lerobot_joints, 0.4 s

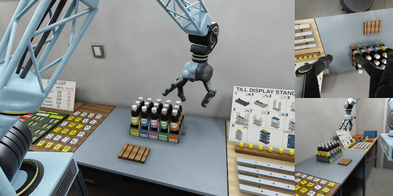R joints 75 35 34 96 -17 57 -102, 503 -514 318, 3 7 -100, 40 91 8, 68, tips 0 -47 176, 30 123 158, 0 45 178, -30 122 158. Torso joints 607. Base. Camera -229 -406 717, 88 11 -47, 9 -99 -6
{"j1.pos": 74.9, "j2.pos": 34.6, "j3.pos": 33.6, "j4.pos": 96.0, "j5.pos": -17.2, "j6.pos": 56.9, "j7.pos": -102.3, "grip.pos": 45, "thumb_x.pos": 0.0, "thumb_y.pos": -46.6, "thumb_z.pos": 175.9, "index_x.pos": 30.3, "index_y.pos": 123.0, "index_z.pos": 158.2, "middle_x.pos": 0.0, "middle_y.pos": 44.7, "middle_z.pos": 178.3, "ring_x.pos": -30.3, "ring_y.pos": 122.4, "ring_z.pos": 158.3, "t1.pos": 606.7, "forward.pos": 0.0, "left.pos": 0.0, "turn_left.pos": 0.0}

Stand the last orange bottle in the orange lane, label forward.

{"j1.pos": 76.7, "j2.pos": 33.2, "j3.pos": 32.6, "j4.pos": 96.3, "j5.pos": -15.5, "j6.pos": 57.4, "j7.pos": -100.5, "grip.pos": 59, "thumb_x.pos": 0.0, "thumb_y.pos": -57.8, "thumb_z.pos": 176.1, "index_x.pos": 30.3, "index_y.pos": 124.1, "index_z.pos": 157.4, "middle_x.pos": 0.0, "middle_y.pos": 55.1, "middle_z.pos": 178.3, "ring_x.pos": -30.3, "ring_y.pos": 124.4, "ring_z.pos": 156.8, "t1.pos": 606.7, "forward.pos": 0.0, "left.pos": 0.0, "turn_left.pos": 0.0}
